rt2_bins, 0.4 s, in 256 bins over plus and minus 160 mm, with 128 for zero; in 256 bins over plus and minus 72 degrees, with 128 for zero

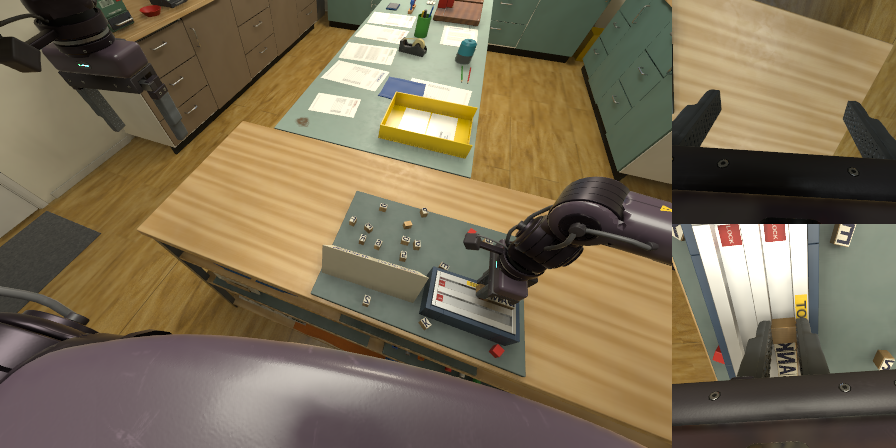R 379 -274 109, 0 0 -100, 98 -18 0, 21. L 433 398 397, 0 0 -100, 0 100 0, 110. Base. Camera 125 13 660, 55 10 -83, 19 -98 0

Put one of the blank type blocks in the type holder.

0 128 129 121 128 128 128 228 128 128 128 128 128 128 0 128 128 128
